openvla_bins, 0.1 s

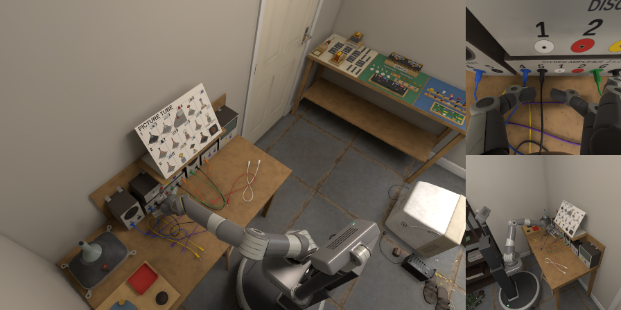R -387 278 1488, -58 16 80, 63 -52 57, 23, tips 0 -25 157, 30 121 161, 0 22 160, -30 125 157. Camera 1460, 7 -59 -81

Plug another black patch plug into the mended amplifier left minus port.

133 128 123 128 128 128 38 128 128 128 128 128 128 128 128 128 128 128 128
